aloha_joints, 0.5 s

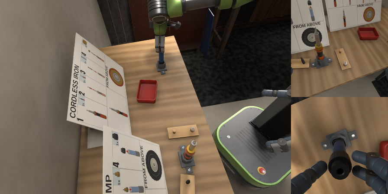R joints 38 19 63 -39 -84 -84, 425 -577 144, 1 2 -100, 63 78 2, 34, tips 0 -26 146, 12 25 147, -12 25 147. L joints -17 -9 105 63 -81 35, 458 -58 289, 55 -61 -57, -75 -66 0, 126, tips 0 75 145, 12 -74 147, -12 -74 147. Torso joints 838. Camera 786 -54 682, -23 -50 -84, -84 53 -9
[-0.297, -0.162, 1.825, 1.091, -1.408, 0.603, 1.00, 0.000, 0.075, 0.145, 0.012, -0.074, 0.147, -0.012, -0.074, 0.147, 0.667, 0.331, 1.092, -0.686, -1.465, -1.468, 0.27, 0.000, -0.026, 0.146, 0.012, 0.025, 0.147, -0.012, 0.025, 0.147, 0.838]

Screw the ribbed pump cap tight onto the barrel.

[-0.296, -0.160, 1.823, 1.092, -1.409, 0.604, 1.00, 0.000, 0.075, 0.145, 0.012, -0.074, 0.147, -0.012, -0.074, 0.147, 0.761, 0.134, 1.361, -0.251, -0.835, -2.745, 0.26, 0.000, -0.025, 0.145, 0.012, 0.025, 0.147, -0.012, 0.025, 0.147, 0.838]
